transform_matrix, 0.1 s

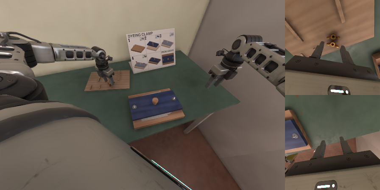R 605 -79 151, -1 0 -100, 73 -68 -1, 46. L 384 505 45, 0 0 -100, 1 -100 0, 53. Base. Head 33 52. Camera 103 41 519, 52 33 -79, 54 -84 0
right matrix: 0.682 0.732 -0.007 0.605 0.732 -0.682 0.002 -0.079 -0.003 -0.006 -1.000 0.151; gripper: 0.046
left matrix: 1.000 0.012 0.002 0.384 0.012 -1.000 -0.003 0.505 0.002 0.003 -1.000 0.045; gripper: 0.053
base: 0.000 0.000 0.000
head: 0.575 0.909

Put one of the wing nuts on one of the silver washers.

left matrix: 1.000 0.003 0.002 0.383 0.003 -1.000 -0.003 0.505 0.002 0.003 -1.000 0.039
